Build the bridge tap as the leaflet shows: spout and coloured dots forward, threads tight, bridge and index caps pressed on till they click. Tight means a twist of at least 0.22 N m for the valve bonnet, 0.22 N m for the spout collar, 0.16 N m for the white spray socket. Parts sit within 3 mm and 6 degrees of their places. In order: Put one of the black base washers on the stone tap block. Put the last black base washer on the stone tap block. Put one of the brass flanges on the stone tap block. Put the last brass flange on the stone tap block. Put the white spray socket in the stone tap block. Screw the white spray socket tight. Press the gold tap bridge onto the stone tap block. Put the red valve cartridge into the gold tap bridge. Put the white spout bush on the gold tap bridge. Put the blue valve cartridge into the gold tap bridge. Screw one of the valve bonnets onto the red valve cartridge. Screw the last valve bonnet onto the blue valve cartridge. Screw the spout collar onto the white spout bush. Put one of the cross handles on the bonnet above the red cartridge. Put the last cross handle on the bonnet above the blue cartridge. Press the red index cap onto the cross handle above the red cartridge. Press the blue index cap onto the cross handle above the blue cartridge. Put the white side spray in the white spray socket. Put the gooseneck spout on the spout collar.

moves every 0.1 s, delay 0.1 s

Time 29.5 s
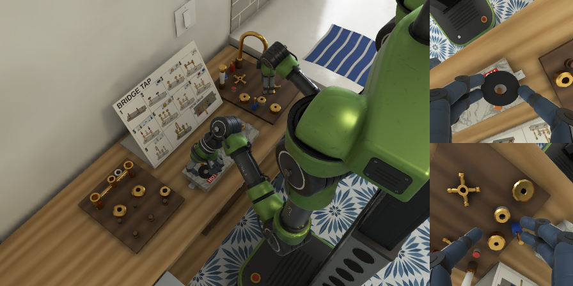C556 R551790513500600500509500400052t500465645i512534647m488534647e612752437 L490789418501600500403501474046t500532645i512469646m488468646e547752348

L493506528501500501500
L496508519
L499509509
L500508503
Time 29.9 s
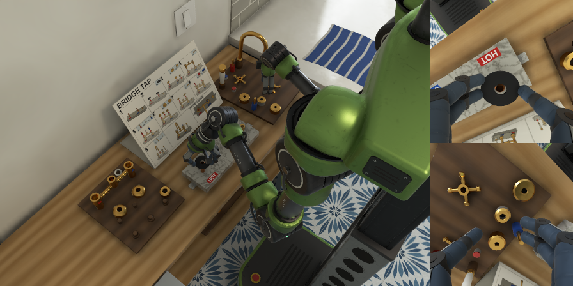C556 R550790514500600500509500400052t500465645i512534647m488534647e612752437 L488792426500600500403500474046t500532645i512469646m488468646e544752355

L500508500
L500508499
L501506499
L501503499
